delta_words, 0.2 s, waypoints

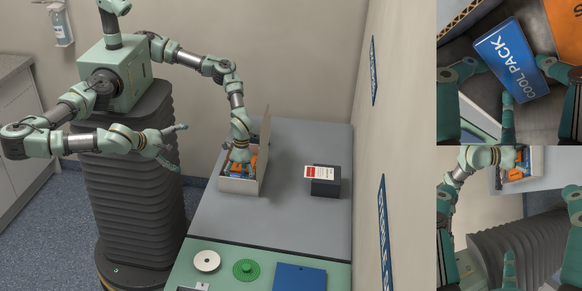R -192 852 1208, 52 57 63, -61 77 -20, 142, tips 0 -82 147, 71 41 147, -71 41 147. L 44 1147 1380, -4 99 -17, 25 17 95, 64, tips 0 47 147, 31 -20 146, -30 -20 146. Base. Camera 1191, -2 58 82, 100 4 0

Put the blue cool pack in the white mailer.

R right 0t500500500i500500500 L down 18 tipaway 0 close 15t500488498i500508499m501508499 B500500500
